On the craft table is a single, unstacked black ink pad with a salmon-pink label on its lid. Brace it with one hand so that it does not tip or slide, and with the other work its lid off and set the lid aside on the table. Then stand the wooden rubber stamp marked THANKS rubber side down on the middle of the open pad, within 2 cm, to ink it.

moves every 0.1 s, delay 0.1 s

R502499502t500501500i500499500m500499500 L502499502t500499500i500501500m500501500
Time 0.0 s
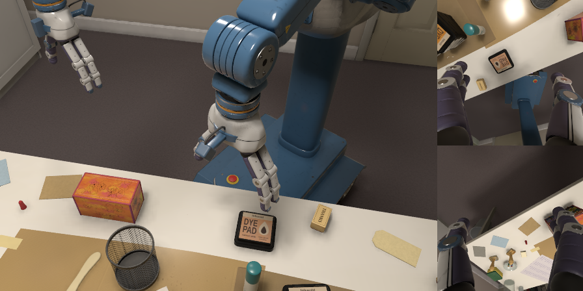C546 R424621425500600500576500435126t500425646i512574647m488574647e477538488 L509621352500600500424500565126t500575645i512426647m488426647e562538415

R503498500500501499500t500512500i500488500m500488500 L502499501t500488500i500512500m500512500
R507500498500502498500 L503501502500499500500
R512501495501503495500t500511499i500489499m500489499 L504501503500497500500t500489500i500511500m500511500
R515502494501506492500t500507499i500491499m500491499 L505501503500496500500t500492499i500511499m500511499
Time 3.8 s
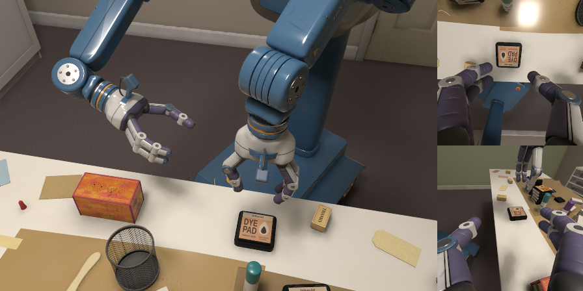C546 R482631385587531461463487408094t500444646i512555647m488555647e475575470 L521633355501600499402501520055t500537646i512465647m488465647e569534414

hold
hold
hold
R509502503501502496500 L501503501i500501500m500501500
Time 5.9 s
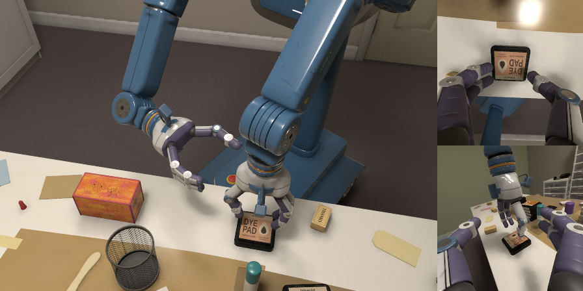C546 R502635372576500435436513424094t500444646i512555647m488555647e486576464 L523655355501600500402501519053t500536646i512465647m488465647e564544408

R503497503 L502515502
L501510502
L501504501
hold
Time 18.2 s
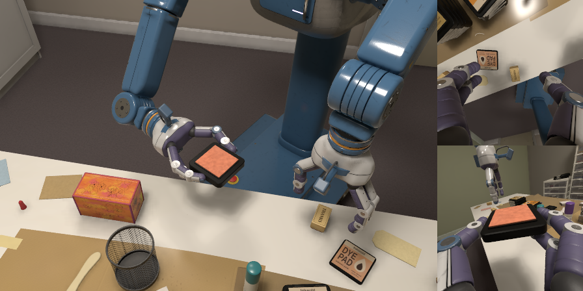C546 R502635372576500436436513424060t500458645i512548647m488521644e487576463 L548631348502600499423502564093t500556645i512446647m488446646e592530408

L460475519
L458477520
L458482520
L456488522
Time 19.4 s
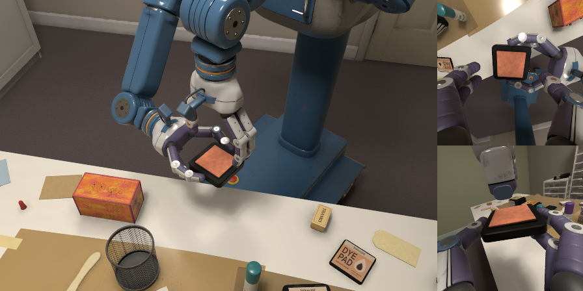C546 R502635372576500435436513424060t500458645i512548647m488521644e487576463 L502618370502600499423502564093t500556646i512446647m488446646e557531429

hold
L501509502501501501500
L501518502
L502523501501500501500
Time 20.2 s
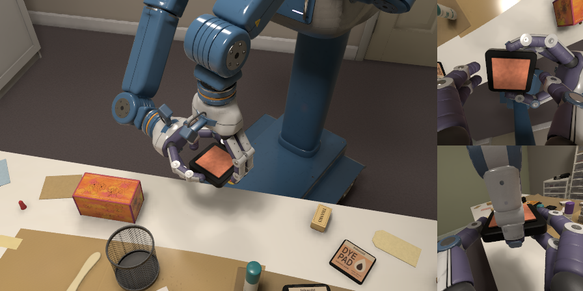C546 R502635371576500435436513424060t500458645i512548647m488521644e487576463 L502630369500600501424500564093t500556646i512446647m488446646e556534426

hold
L501499502
hold
Lt500492500i500506500m500506500
Li500512500m500512500
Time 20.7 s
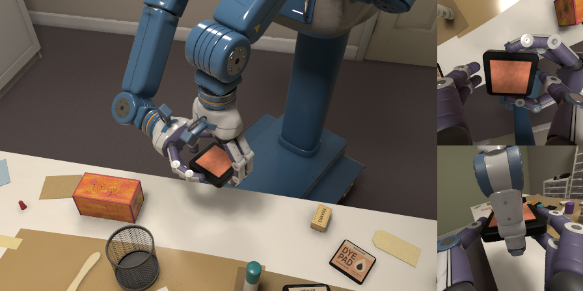C546 R502635372576500436436513424060t500458645i512548647m488521644e487576463 L502631369500600501424499564093t500556646i512446647m488446646e555535425

Lt500493500
Lt500493500i500505500m500505500
Lt500499500i500504500m500504500
Lt500485499i500514499m500514499
Lt500472496i500524497m500524497
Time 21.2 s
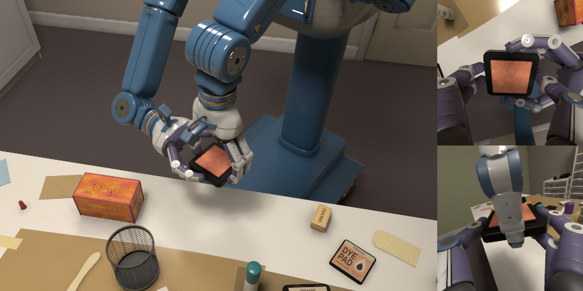C546 R502635372576500435436513424060t500458645i512548647m488521644e486576464 L502631369500600500424499564077t500548646i512454647m488454646e555535425

Lt500467494i500527496m500527496
Lt500465493i500530495m500530495
Lt500467493i500529495m500528495
Lt500470495i500527496m500527496
Lt500472495i500525496m500525496
Lt500474496i500524497m500523497
Rt500515499i500476498 Lt500476496i500522497m500522497
Rt500505500i500492500 Lt500476497
Rt500499500i500501500m500501500 Lm500521497
Rt500497500i500503500m500503500 Lt500477497i500521497
Rt500495500i500505500m500506500
Rt500483500i500517500m500530502
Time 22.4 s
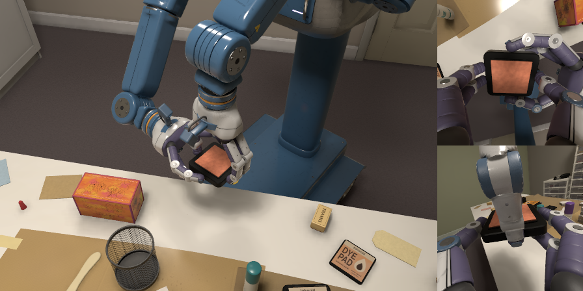C546 R502635372576500436436513424064t500455645i512551647m488523644e486576464 L502631369500600500424499564074t500547645i512456646m488456646e555535425

Rt500486500i500515500m500531503
Rt500491500i500507500m500526502
Rt500499500i500497500m500513500
Ri500492500
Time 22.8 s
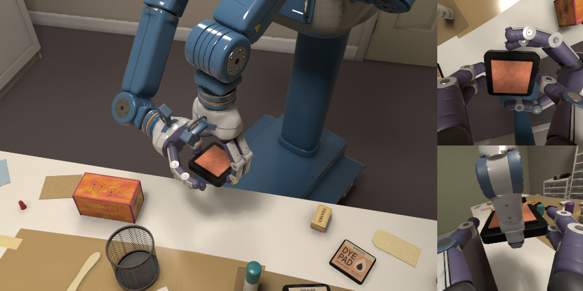C546 R502635372576500436436513424099t500442646i512564647m488553647e487576463 L502631369500600500424499564074t500547645i512456646m488456646e555535425

hold
Li500520498m500520498
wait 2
L503498501
L509496496
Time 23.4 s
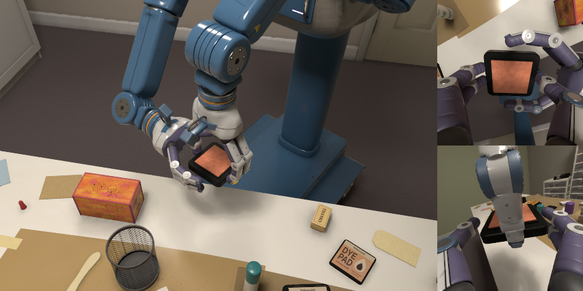C546 R502635372576500436436513424097t500443646i512557647m488556647e487576463 L502631369500600500424499564074t500547645i512456646m488456646e555535425

L518494488500498500500
L528495480500492500500
L535500476500486500500
L535514478499483500500
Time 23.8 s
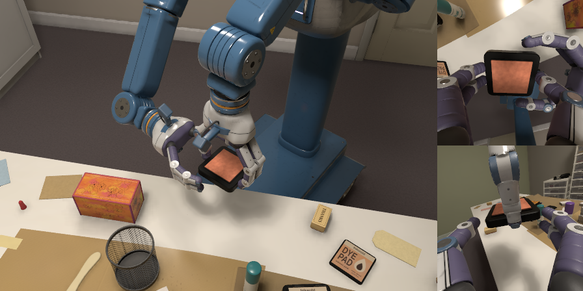C546 R502635372576500435436513424097t500443646i512557647m488556647e487576463 L509630364500600501421499561074t500547645i512456646m488456646e560534421

L530530484499482499500
L520542491500482499500
L513547496500482499500
L508547499499484499500
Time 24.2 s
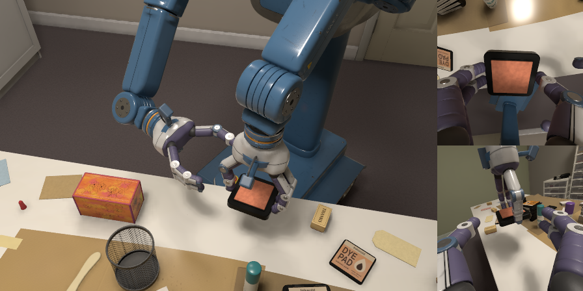C546 R502634372576500435436513424097t500443646i512557647m488556647e487576463 L521641356500600501407499538074t500547645i512456646m488456646e567537412

L505543501499487499500
L504535502499492500500
L502527502
L502519502
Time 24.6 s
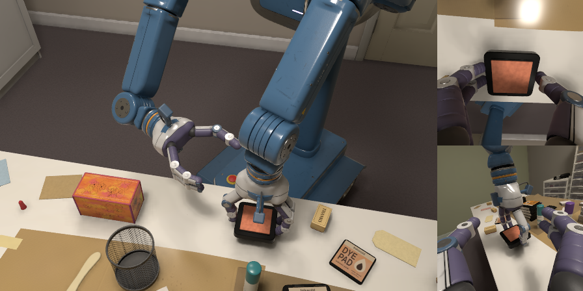C546 R502635372576500435436513424097t500443646i512557647m488556647e487576464 L523660355501600501402501520074t500547645i512456646m488456646e563547406

L501511501
L501504501
hold
hold
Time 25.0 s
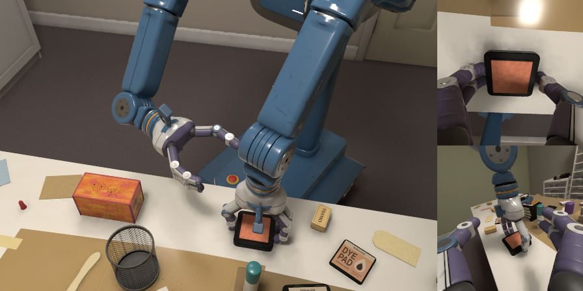C546 R502635372576500435436513424097t500443646i512557647m488556647e487576463 L523667355501600500402501519074t500547645i512456646m488456646e562551405

hold
Lt500488500i500510500m500510500
Lt500501500i500501500m500501500
Lt500502500i500498500m500498500
Lt500504500i500496500m500496500
Lt500507500i500490500m500490500
Lt500508500i500489500m500489500
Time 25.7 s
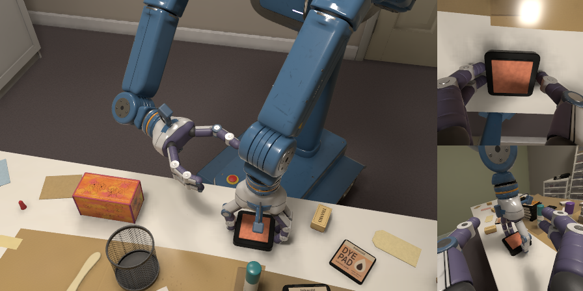C546 R502635372576500436436513424097t500443646i512557647m488556647e487576463 L523667355500600500402500519079t500550645i512454646m488454646e562551405

Lt500503500i500490500m500490500
Li500495500m500497500
Li500500499m500501500
Li500502500
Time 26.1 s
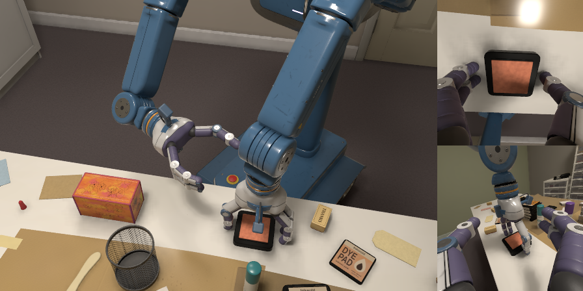C546 R502635372576500435436513424097t500443646i512557647m488556647e487576463 L523667355501600500402500519094t500555645i512444646m488445647e562551405

Li500503500m500502500
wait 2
L502498501
L501491501
L501480502
L507470503500501500500
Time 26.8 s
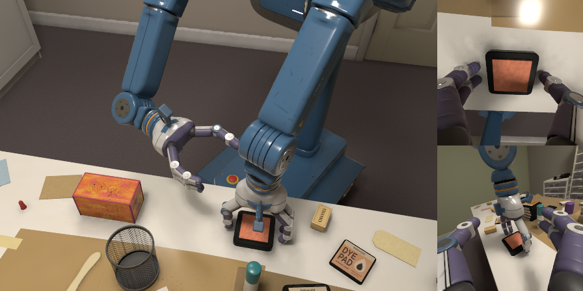C546 R502635371576500436436513424097t500443646i512557647m488556647e487576463 L523664355500600500402500519092t500555645i512446647m488446647e562550405

L518463505500503500500
L532468506500505500500
L545483508500508499500
L552494510500510499500
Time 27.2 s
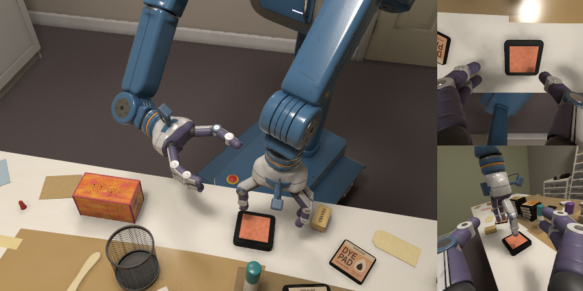C546 R502634372576500436436513424097t500443646i512557647m488556647e487576463 L532651357500600500403500525092t500555645i512446647m488446647e571539408

L555497511500511499500
L550497510500511499500
L542497508499510499500
L528498505499507498500
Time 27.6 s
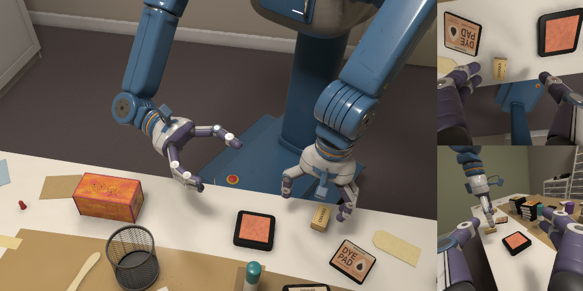C546 R502635372576500436436513424097t500443646i512557647m488556647e486576463 L552650361499600500409499541092t500555645i512446647m488446647e593532405

L515499503500503498500
hold
hold
hold
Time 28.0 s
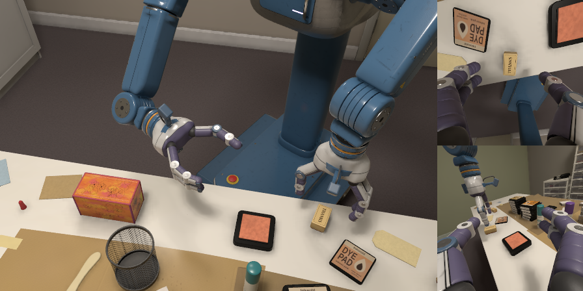C546 R502635372576500435436513424097t500443646i512557647m488556647e487576463 L557650362500600500411500545092t500555645i512446647m488446647e601532404

hold
hold
L504499501
hold
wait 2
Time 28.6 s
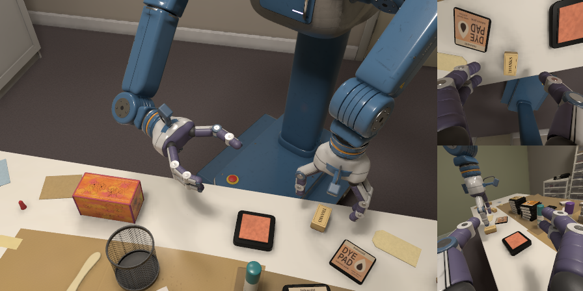C546 R502635372576500436436513424097t500443646i512557647m488556647e487576464 L557650362501600500411501545092t500555645i512446647m488446647e601532404

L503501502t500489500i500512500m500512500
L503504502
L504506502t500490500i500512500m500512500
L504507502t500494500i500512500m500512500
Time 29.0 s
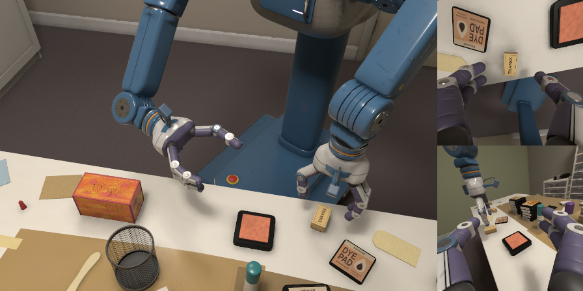C546 R502635372576500436436513424097t500443646i512557647m488556647e487576463 L557651362501600500411501545074t500546645i512456647m488455647e600533404

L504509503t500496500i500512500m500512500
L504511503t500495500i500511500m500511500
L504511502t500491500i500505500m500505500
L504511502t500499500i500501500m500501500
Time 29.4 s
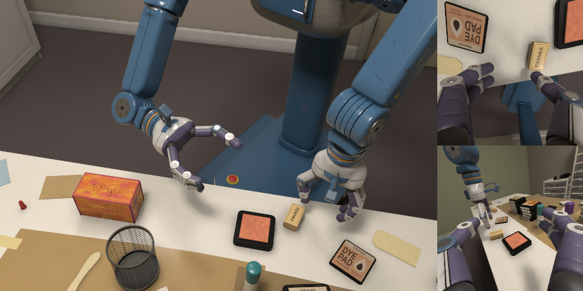C546 R502635372576500435436513424097t500443646i512557647m488556647e487576463 L557656362501600500411501545056t500541645i512468647m488468647e599535402

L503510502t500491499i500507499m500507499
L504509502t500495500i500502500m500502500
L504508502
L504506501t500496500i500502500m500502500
